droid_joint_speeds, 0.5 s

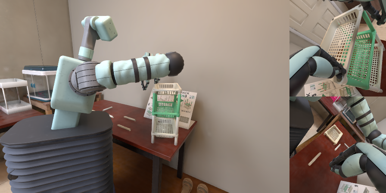R joints 110 44 -73 96 -74 80 105, 445 37 944, 0 1 -100, -54 84 1, 0, tips 13 38 103, 21 43 106, 5 41 105. L joints 77 50 -25 95 122 -108 19, 571 133 964, 1 -1 -100, -36 93 -1, 0, tips 12 -46 101, 18 -35 103, 4 -33 100. Torso joints 133. Base. Camera 98 -782 1109, 38 89 -24, 92 -39 2

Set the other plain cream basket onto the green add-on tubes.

[0.00, -0.01, -0.01, -0.02, 0.00, 0.01, -0.01, 1.00, 0.000, 0.000, 0.000, 0.002, 0.001, 0.000, -0.002, 0.002, -0.001, -0.08, -0.03, 0.00, 0.02, -0.08, 0.04, -0.05, 0.99, -0.001, 0.014, 0.006, 0.002, -0.005, 0.002, 0.001, -0.005, 0.003, 0.000, 0.000, 0.000, 0.000]
